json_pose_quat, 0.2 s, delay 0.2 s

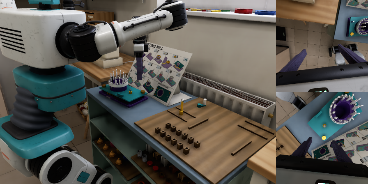R 463 -138 875, 3 -4 -100, 83 56 0, 81. L 399 324 1007, 0 0 -100, 0 -100 0, 128. Base. Camera -358 -750 1236, 73 55 -41, 61 -79 1
{"right": {"position": [0.463, -0.138, 0.875], "rotation": [0.021, 0.468, 0.883, -0.009], "gripper": 0.081}, "left": {"position": [0.399, 0.324, 1.007], "rotation": [0.001, 1.000, 0.000, 0.000], "gripper": 0.128}, "base": [0.000, 0.000, 0.000]}

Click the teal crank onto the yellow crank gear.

{"right": {"position": [0.473, -0.250, 0.861], "rotation": [0.015, 0.408, 0.913, -0.006], "gripper": 0.057}, "left": {"rotation": [0.000, 1.000, 0.000, 0.000]}}
